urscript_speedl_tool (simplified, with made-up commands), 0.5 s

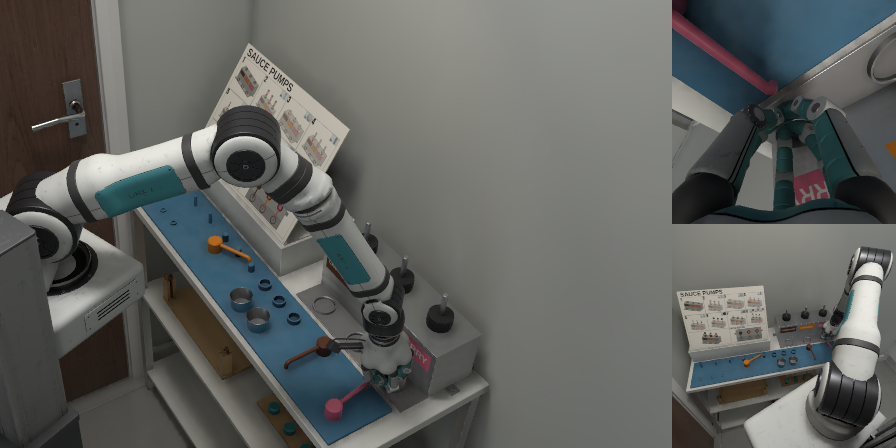R 219 1299 1082, 16 98 11, 80 -19 57, 2, tips 0 -7 146, 12 -5 145, 6 8 146, -5 8 147, -11 -4 146. Base. Camera 1330, 6 64 77, 100 -9 0

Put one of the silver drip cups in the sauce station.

speedl(in_tool([0.001, -0.002, 0.002, 0.00, 0.00, 0.00]), a=5)
rq_move(249)
set_thumb([0.002, -0.022, 0.011])
set_index([0.019, -0.012, 0.011])
set_middle([0.019, 0.029, 0.021])
set_ring([-0.020, 0.031, 0.024])
set_little([-0.035, -0.010, 0.021])
set_base([0.000, 0.000, 0.000])
